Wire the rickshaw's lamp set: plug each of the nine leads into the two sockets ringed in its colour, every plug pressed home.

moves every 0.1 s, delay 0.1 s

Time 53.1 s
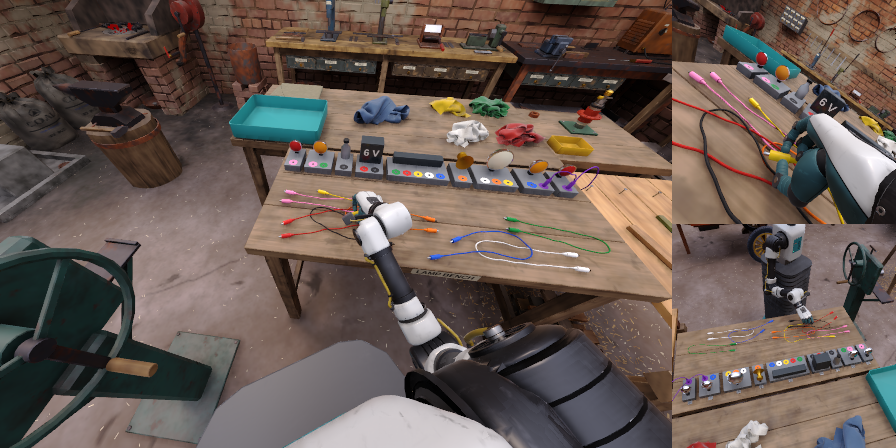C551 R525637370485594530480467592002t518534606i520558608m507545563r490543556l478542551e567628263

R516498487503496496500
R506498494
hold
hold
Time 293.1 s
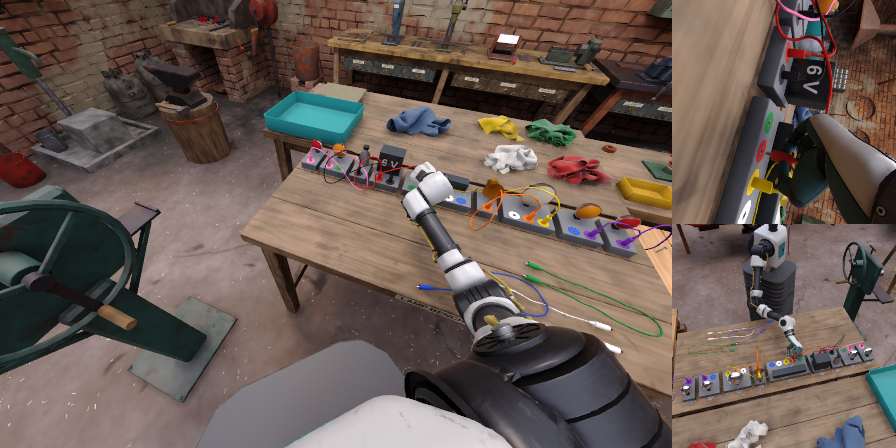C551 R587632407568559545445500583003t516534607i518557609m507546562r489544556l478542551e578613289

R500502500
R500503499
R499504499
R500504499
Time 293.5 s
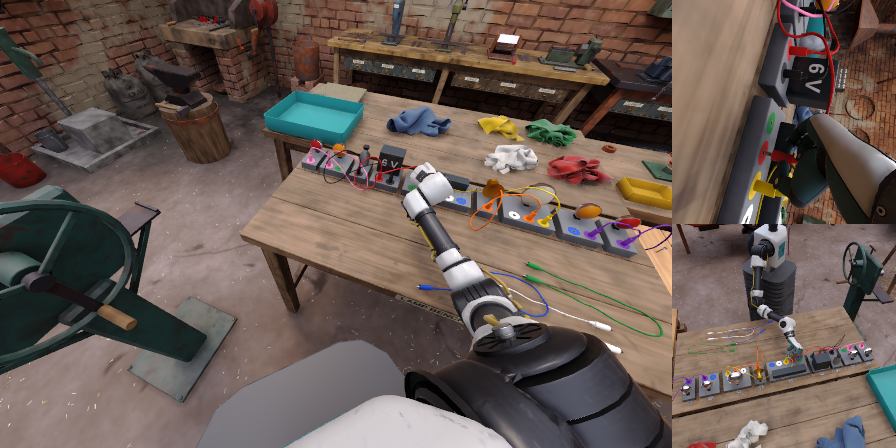C551 R588633408567559545445499583003t516534607i518557609m507546562r489544556l478542551e578613288

R501504498
hold
Rt502508496i502491495m500500501
R500502498t502509496i502490495
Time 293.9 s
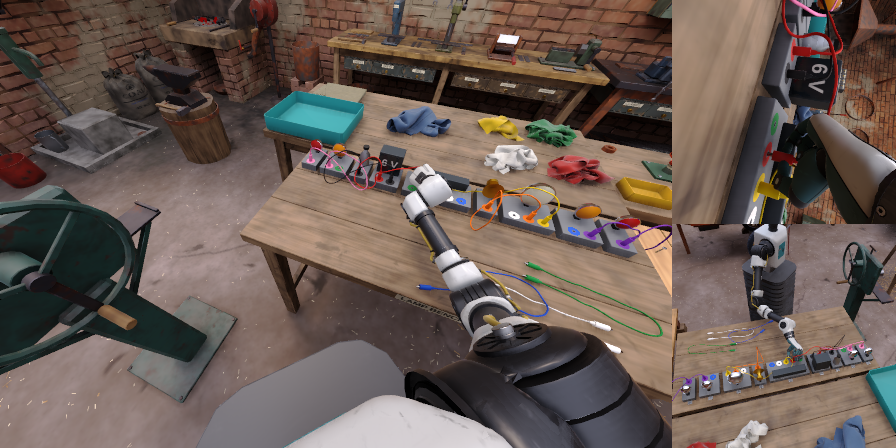C551 R588635408567559545445499583003t516534606i518557609m507546562r489544556l478542551e578613289

Rt502511495i502489494
Rt503514493i503487492
R500504497t504519489i504482488
R500506496
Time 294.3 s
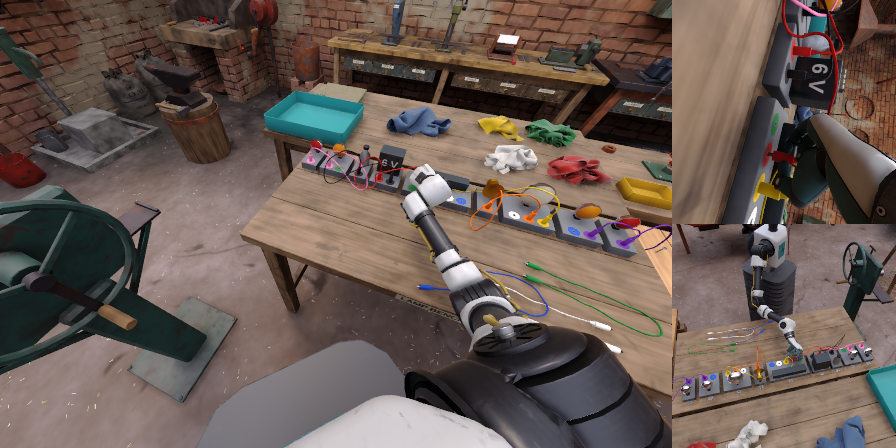C551 R588635408567559545445499583002t515534606i518557608m507546563r489544556l478542551e578613289

R502508497
R503509497
R501511497
R499512497
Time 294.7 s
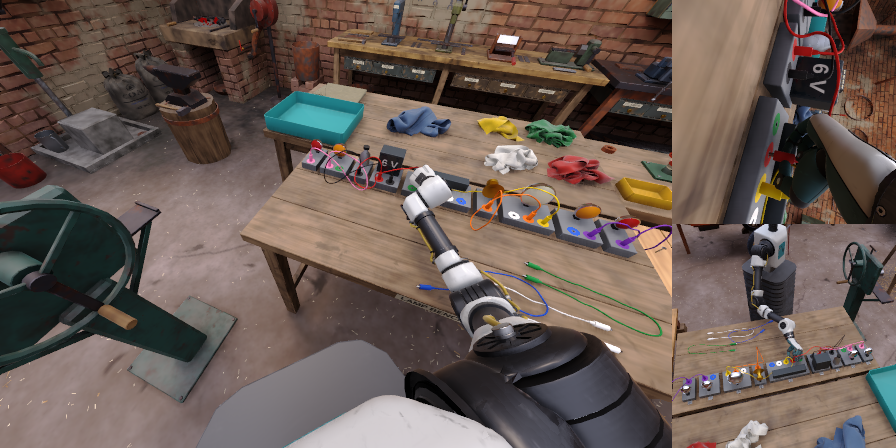C551 R588635409567558546444498583001t515535605i518557608m507546563r489544556l478542551e578614289

R499513495
R500513493
R502514492
R505514493
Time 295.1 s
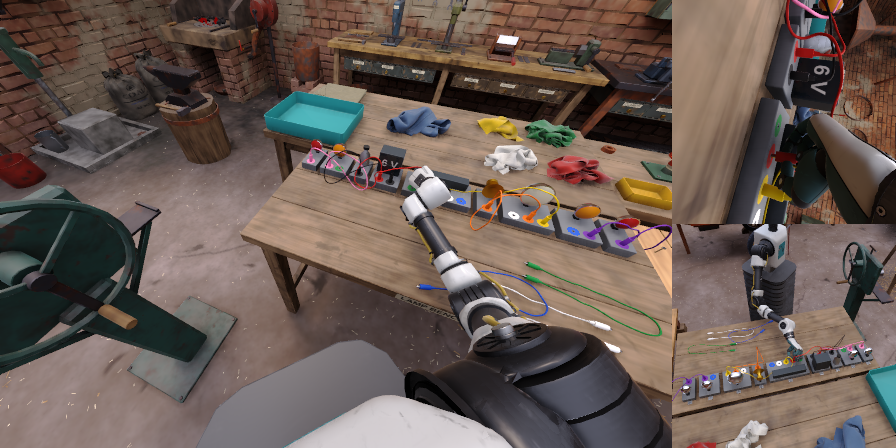C551 R588637408567558546444498583000t512536605i518557608m507546563r489544556l478542551e578614288

hold
R503510497
R503510498
hold
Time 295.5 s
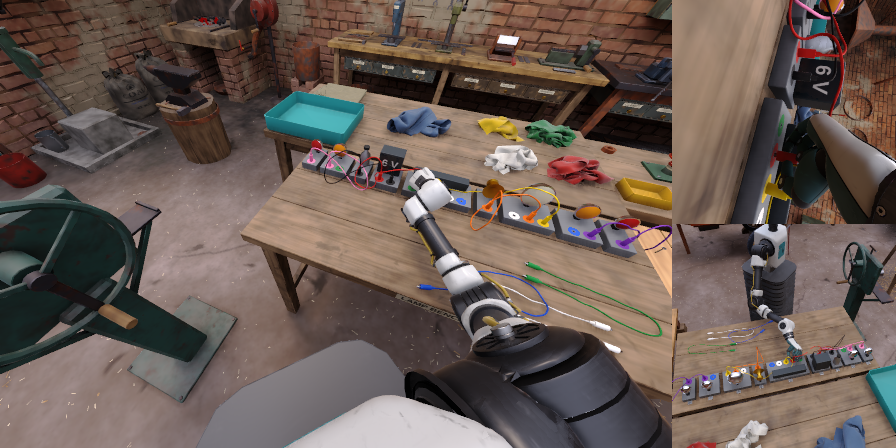C551 R588637408567558546444497583000t512536604i518557608m507546563r489544556l478542551e578614288

hold
R501505499t508516492
R500500501t507511495i503487492m500499502r500499502l501499502
R499499501t506501500i501498497m500498507r500499504
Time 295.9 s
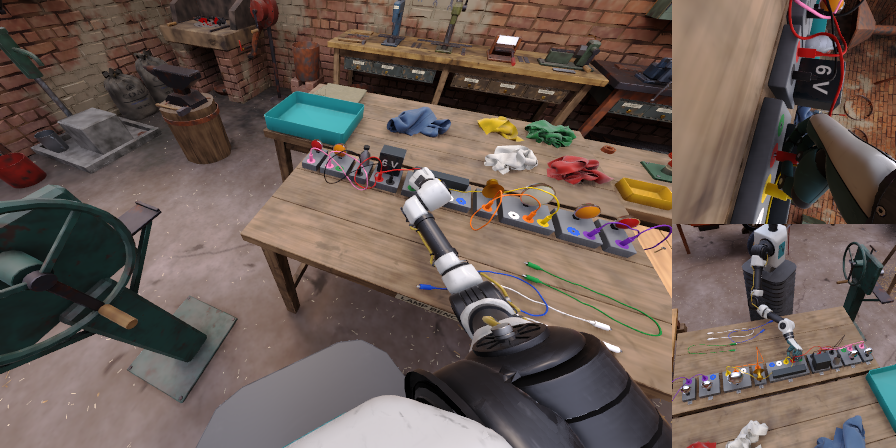C551 R588637408567559546445498583000t512536604i518557608m507546563r489544556l478542551e578614289

R499498500t505494503i499506500m500500508r500497508l501497507
R499493498503500502500t505493503i499508500m500499505r500499505l501498504
R499486496508500504500t503493502i499507500m500500503r500499504l500499503
R499482494510500506500t501497500i500503501m499500503r500500504l500500502
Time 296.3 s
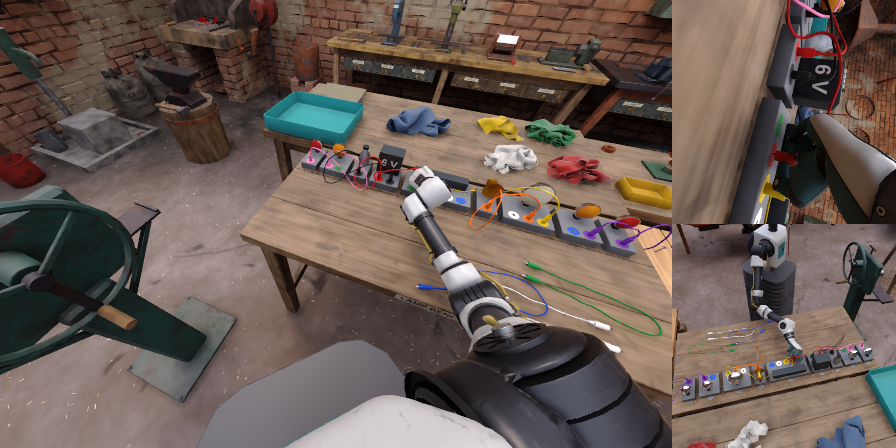C551 R587635407566559547445495583009t518530607i518563608m507544570r490541562l479539557e580614286

R498482493509500506500t500500499m499500504r500500504
R498487495506500504500i500499500m500500503r500500505
Rr501499504l501500501
Rl501500501
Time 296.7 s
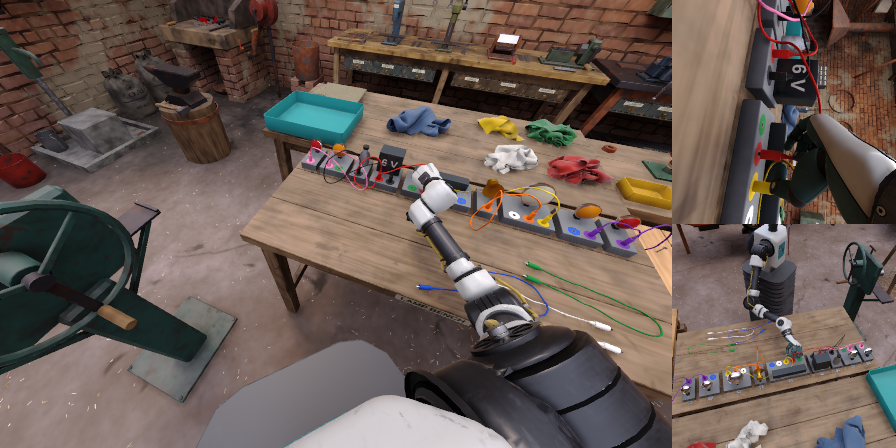C551 R587630406562558553446483582011t518528607i518565608m506544574r490541566l478539558e584613283

hold
Rt500505500i501495500r500500499
R499497499r499500497
R499496500i501495500
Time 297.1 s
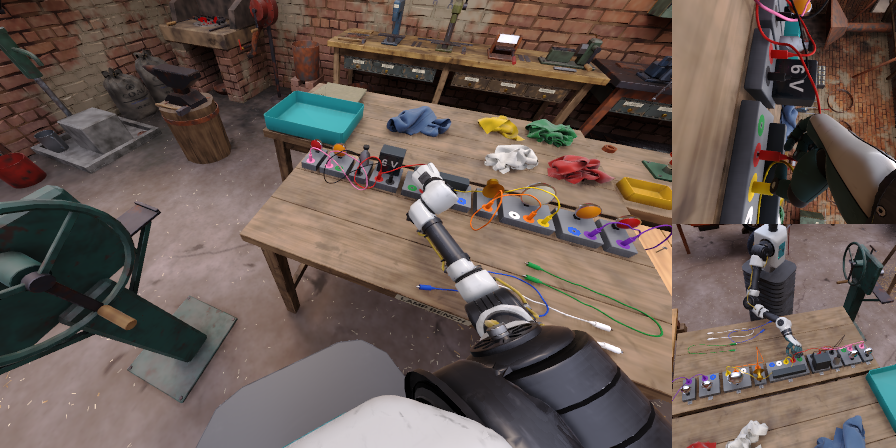C551 R587630406562558553446483582009t518530607i518564608m506544574r491540569l479539559e584613283

Ri500495500
Rt500501500i500496500
Rt500502500i500497500r500501500
Rt499503500
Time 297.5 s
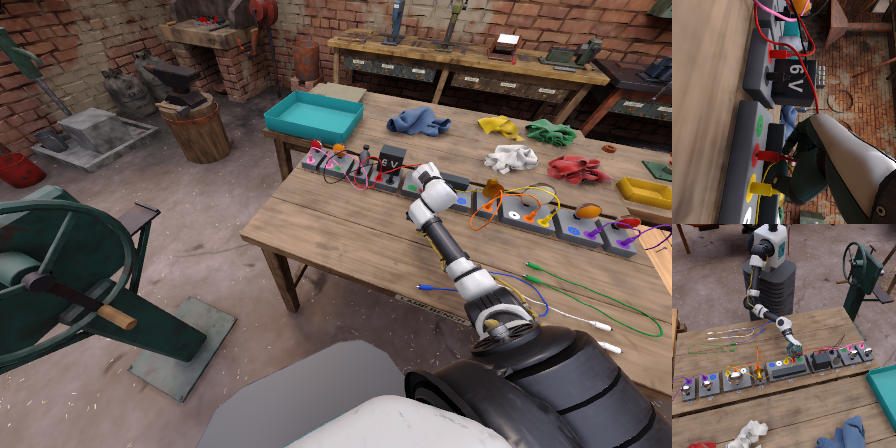C551 R587630406562558553446483582002t518534607i518557608m506544574r490540566l479539559e584613283

Rt500503500
R500498498t500500499i500498499
Rt501502498i501495498m500500499r500500498l500500499
Rt501506496i502491496m500500497r500500497l500500497
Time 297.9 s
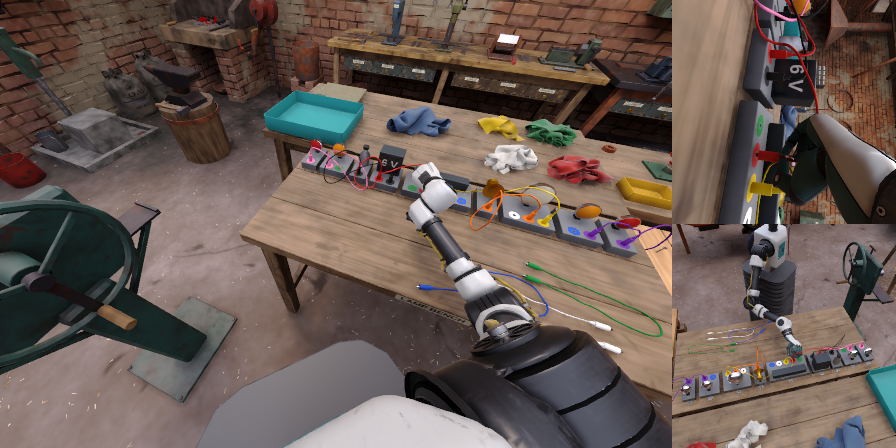C551 R587630406562558553446483582000t518536606i519555608m506544574r490540566l479539559e584612283

R499499499t500505498i501494497
R500501499t500505498i501494497m500500497r500500497
R500504498m500500497r500500497l501501498
R501507498t501506497m500500497l501501498
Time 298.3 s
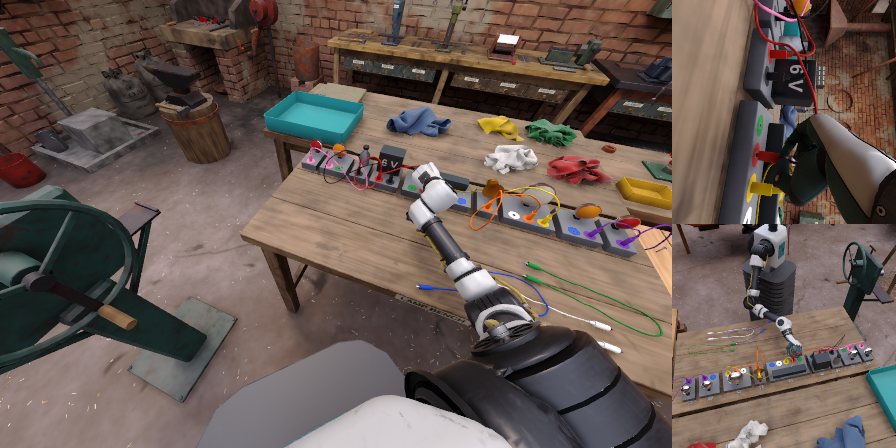C551 R587630406562558553446483582000t517537606i519555608m507544571r490540563l479539556e584613284

R501510498i501493496m500500497r500500497l501501498
R501513498t501505498m500500497l500500498
R501514498499501500500m500500497r500501497l500500498
R502516497
